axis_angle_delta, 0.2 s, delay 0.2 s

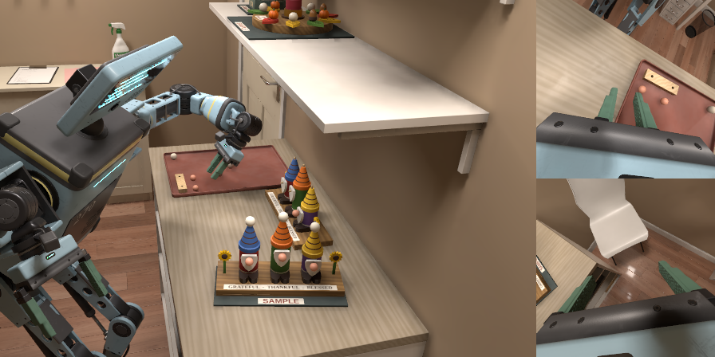R 367 -471 267, 55 -14 -82, -25 -97 0, 110. L 313 396 100, -50 -29 -82, -67 73 15, 29. Base. Camera 840 -1062 920, -20 86 -48, 97 25 5

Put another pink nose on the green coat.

right position: 0.0 0.0 0.0
left position: -6.7 2.2 -2.8; rotation: -0.74 0.22 -0.64 17.6
base: 0.0 0.0 0.0
